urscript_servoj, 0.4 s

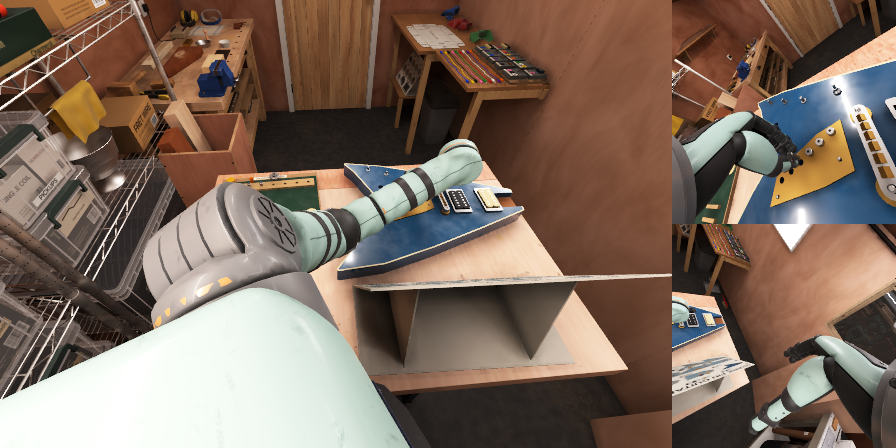R joints 147 41 -86 88 -103 109 -137, 340 38 574, 0 0 -100, 100 0 0, 81, tips 13 -10 103, 18 89 104, 3 90 105. L joints 31 29 -2 78 46 -143 144, 484 454 76, 0 0 -100, 10 -100 0, 3, tips 13 -32 104, 20 -46 105, 6 -47 106. Torso joints 434. Base. Head 60 49. Camera 33 70 604, 32 57 -75, 87 -50 0
servoj([2.5681, 0.7201, -1.4964, 1.5364, -1.7901, 1.9002, -2.3993]) # right
rq_move(0) # right
set_thumb([0.013, -0.010, 0.103]) # right
set_index([0.018, 0.089, 0.104]) # right
set_middle([0.003, 0.090, 0.105]) # right
servoj([0.5450, 0.5003, -0.0347, 1.3563, 0.8106, -2.4941, 2.5061]) # left
rq_move(247) # left
set_thumb([0.013, -0.032, 0.104]) # left
set_index([0.020, -0.046, 0.105]) # left
set_middle([0.006, -0.047, 0.106]) # left
set_torso([0.434])
set_base([0.000, 0.000, 0.0000])
set_head([1.0519, 0.8505])

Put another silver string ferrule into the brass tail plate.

servoj([0.5335, 0.4925, -0.0347, 1.3676, 0.8062, -2.4957, 2.5117]) # left
rq_move(255) # left
set_thumb([0.013, -0.042, 0.101]) # left
set_index([0.019, -0.043, 0.104]) # left
set_middle([0.005, -0.040, 0.103]) # left
set_base([0.000, 0.000, 0.0001])
set_head([1.0494, 0.8487])
